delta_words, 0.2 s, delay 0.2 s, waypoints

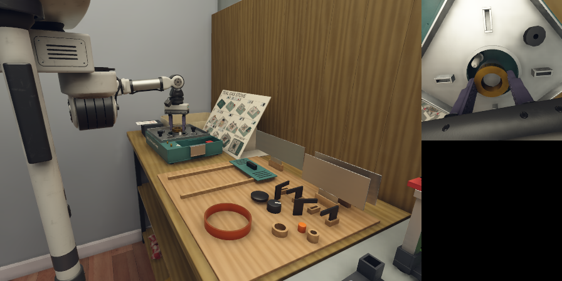R -164 271 1105, 0 100 -1, -99 0 12, 51. Base. Camera 1217, 0 29 96, 100 -1 0

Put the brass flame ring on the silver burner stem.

R down 4 open 15 B500500500
